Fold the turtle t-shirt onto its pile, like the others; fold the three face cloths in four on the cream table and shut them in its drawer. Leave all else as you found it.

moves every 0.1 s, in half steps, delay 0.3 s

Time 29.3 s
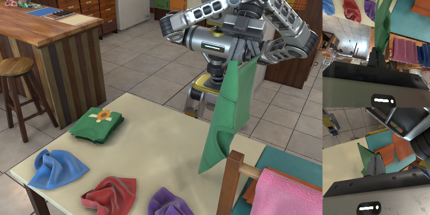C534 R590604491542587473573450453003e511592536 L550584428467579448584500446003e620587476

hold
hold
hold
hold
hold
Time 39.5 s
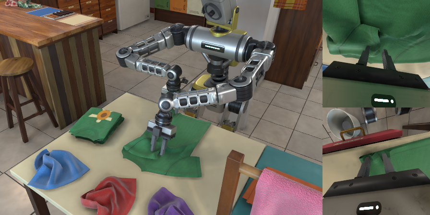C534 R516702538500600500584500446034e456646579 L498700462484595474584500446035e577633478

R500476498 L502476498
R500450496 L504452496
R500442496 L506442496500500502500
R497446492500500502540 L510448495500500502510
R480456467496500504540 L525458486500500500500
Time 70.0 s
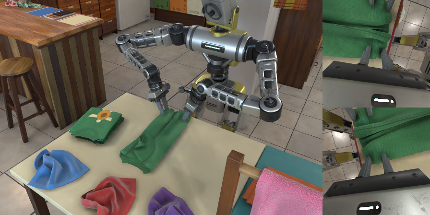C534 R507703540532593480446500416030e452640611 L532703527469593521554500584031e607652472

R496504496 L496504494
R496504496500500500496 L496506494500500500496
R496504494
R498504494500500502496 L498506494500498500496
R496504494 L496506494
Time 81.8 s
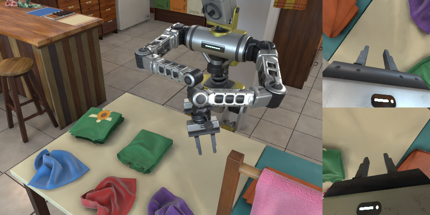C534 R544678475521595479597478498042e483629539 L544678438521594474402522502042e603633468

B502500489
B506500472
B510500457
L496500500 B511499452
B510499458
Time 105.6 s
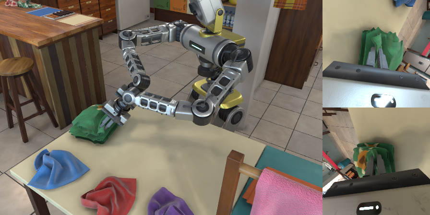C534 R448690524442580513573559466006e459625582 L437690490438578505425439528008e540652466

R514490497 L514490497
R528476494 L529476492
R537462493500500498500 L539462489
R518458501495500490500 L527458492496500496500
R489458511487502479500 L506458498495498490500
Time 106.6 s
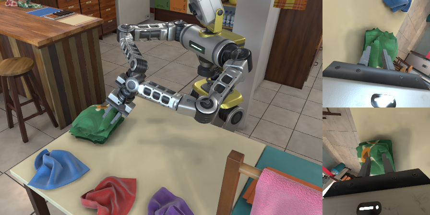C534 R451676525457590506582541460031e456618591 L444675488445584500420447528032e540644462

R477460516488502477500 L498462500493498489500
R487476509493500487500 L500476500496498494500
R496494502496500496500 L500492500498498498500
hold
hold
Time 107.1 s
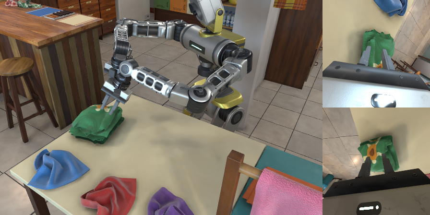C534 R445665529476597495587519454031e454616604 L444665488453588493415457530032e534636465

hold
hold
R483516487498498498523 L522494473496506496500
R466532476494498494500 L546486449492512493500
R458538469495498492500 L552482440493514491500
R458536469492496493500 L554484442491514491500
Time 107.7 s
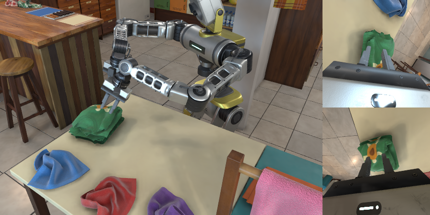C534 R444666529477597494587518454037e454617603 L444665488454588492415458531032e535635464

R460536471492496493500 L552484442491514491500
R460536471492496493500 L554484442491512491500
R460536469492496493500 L552484442491512491500
R462534473492496493500 L550484445493512491500
R475520484 L530490468496508494500
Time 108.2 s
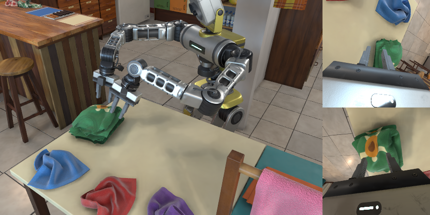C534 R433676521485598488589509456054e454624598 L459661471459591490417468545032e548632454

R492506493 L509498491
L500500500
hold
hold
R500504500
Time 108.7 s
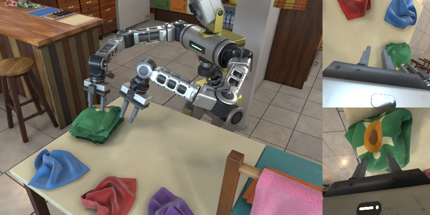C534 R426682516489598484591504458054e455627593 L467658462463592489419474552032e554631451

R500508500
R500512500
R500512500
R500510500
R498510500
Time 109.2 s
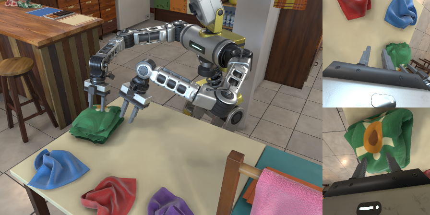C534 R426683516488598484591504458054e455628593 L467658462463592489419474552032e554631451

R500512500498500500500
R500512500
R500510500
R500510500
R500512500
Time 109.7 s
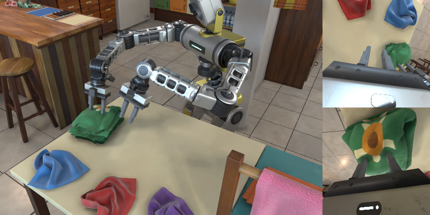C534 R426687516488598483591503458054e455629594 L467658462463592489419474552032e553631451

R500512500
R500512500
R500510500
R500512498
R500512498
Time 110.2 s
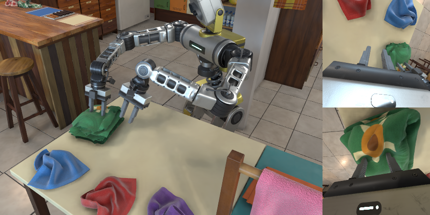C534 R426690516488598483591503458054e456631594 L467658462463592489419474552032e553631451

R500512500
R500514500
R500516500
R502518500
R500500500
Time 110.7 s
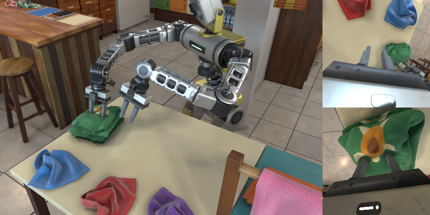C534 R426692516488598482591503458054e456632593 L467658462463592489419474552032e553631451

hold
hold
hold
R500504500
hold
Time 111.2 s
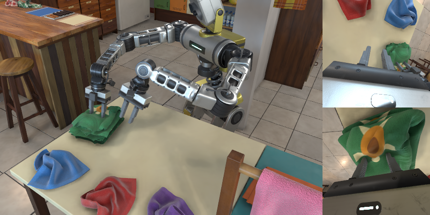C534 R426691516488598483591503458054e456632593 L467658462463592489419474552032e554631451

hold
R502478500
R502452502500500498500
R500440500
R498438498
R498440494502508496500
R497444488505516492500
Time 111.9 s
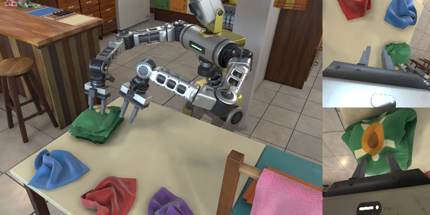C534 R426683516489598483591503458054e455628594 L467658462463592489419474552032e553631451

R495444484507518492500
R495448486506516494500
R499468490502510496500
R498490496
hold
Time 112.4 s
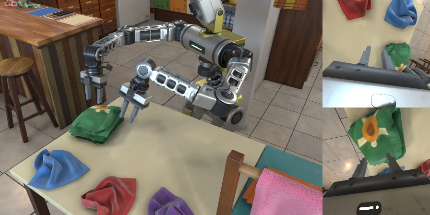C534 R425667513492599488585500447054e458620585 L467658462463592489419474552032e553631451

hold
R496500500498514498500 L495502508502498502500
R490500497494528496500 L489506515
R488500497494534496500 L487508519502498502500
R488500497494534496500 L489506519504498502500
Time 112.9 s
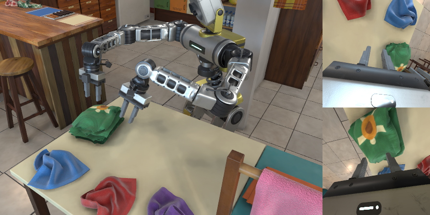C534 R425666512493599488582499442054e459619584 L467658463463592489419473551032e553631451

R490500495492534495500 L489506517504496502500
R490500495492534495500 L489506517504496502500
R488500499492534495500 L489506517502498502500
R488500497492534495500 L487506517502498504500
R488500497494534496500 L487506519504498504500
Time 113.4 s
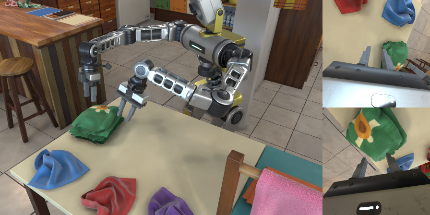C534 R422666511493598483558491419054e459619584 L464660468461592491418470548032e550632453

R490500497494534496500 L489506519504498502500
R490500497492534495500 L489506517502496502500
R488500497492534495500 L489506517502496502500
R488500497492532495500 L489506517504498502500
R488500495492532495500 L487506517504498502500
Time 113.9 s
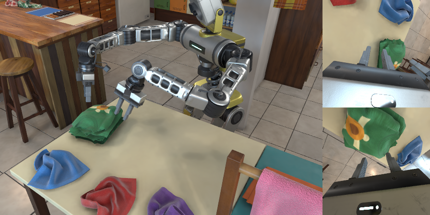C534 R419666511491597480528483406054e458620585 L460662473459591492417467545032e548634454

R488500497494534496500 L487506517504498502500
R490500497494534496500 L489506517502498502500
R490498497492534495500 L489506517502496504500
R488498497492534495500 L489506519504496504500
R488500499494534496500 L489506517
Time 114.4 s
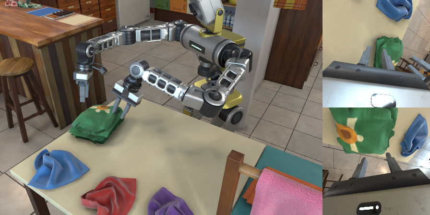C534 R415666510488597477496476403054e458620584 L457663478457590493417464543032e545635456

R488500497494532496500 L487506517502498502500
R488500497492532495500 L487506517504498502500
R488500497492534495485 L489506517504498502508
R492504495490532493500 L491506511502498502500
R497506492489530491500 L491508507502498502500
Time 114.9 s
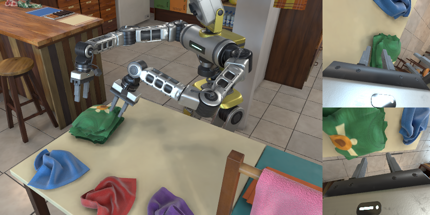C534 R412665509484595475464471411054e459620584 L453665483455589495417460539032e542637459

R497508490489530489500 L490510503502498502500
R497506490489530489500 L492510503502498502500
R497506490489528489500 L492510503504498502500
R495506492489528489500 L492510503
R497508490489530489500 L492510503502500502500
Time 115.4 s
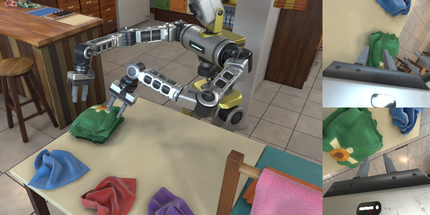C534 R411667507484594470437467430039e459622584 L451667485453588496417458537040e541638460

R497508490489530491500 L492508505502500502500
R495508492489530491500 L492508505502498502500
R495506492489530489500 L492508503502498502500
R495506490489530489500 L492510503504498502500
R497508490489528489500 L492510503
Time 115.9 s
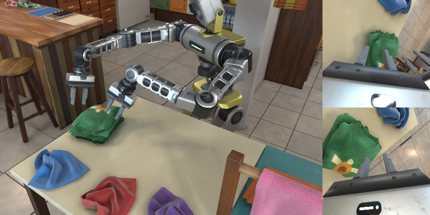C534 R410669504484592464417468455039e459624583 L449670486452587497418455535040e540640461

R497508492489528491500 L492510503502500502500
R495506492489530491500 L492508503502500502500
R495506490489530489500 L492508503502498502500
R497508490489530489500 L492510503502498502500
R495508492489530491500 L492510505502498502500
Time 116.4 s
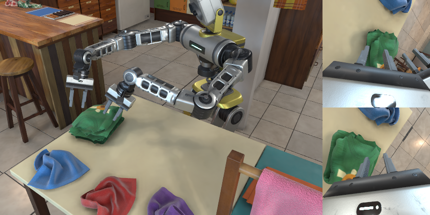C534 R408671502482589459405473484039e459626584 L446672487450587499418453533040e539641462

R495508492489528491500 L492508505504498502500
R497506490489528489500 L492508505
R497506490489530489500 L492510503502500502500
R495506492489530489500 L492510503502498502500
R494506494491526491500 L494508504502498502500
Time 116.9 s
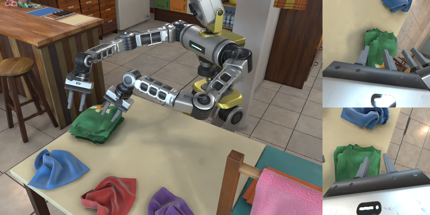C534 R407673499478587455402483514039e459628584 L444675488449586500418451530040e538643464

R496504496494516496500 L496504502
R500502498
hold
R500500500500500500500
R502502500500500500510 L504498498
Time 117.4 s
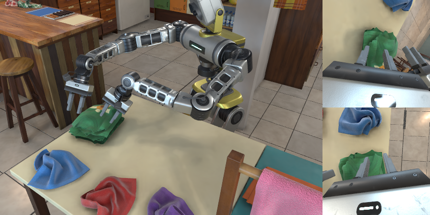C534 R406674497475585454406491533039e459629584 L442677489447585501419449529040e538644464

R512506505504500498500 L527486480496502496500
R523512510508500497500 L551472461493504491500
R531512510510502497500 L559466452491506491500
R531514510510502495500 L561468452491506491500
R529514510510500495500 L561468452491504491500
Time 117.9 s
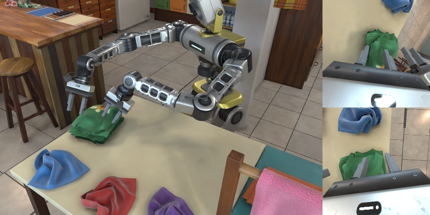C534 R409676498476587456406491533049e458629585 L448673484450587499418453532040e542642461

R530512508510500495500 L561466452491504489500
R529512510510502497500 L561466452491506489500
R531514510510502497500 L559466452491506489500
R531514510510500495500 L559468452491504489500
R530512508508500495500 L557470458491504491500
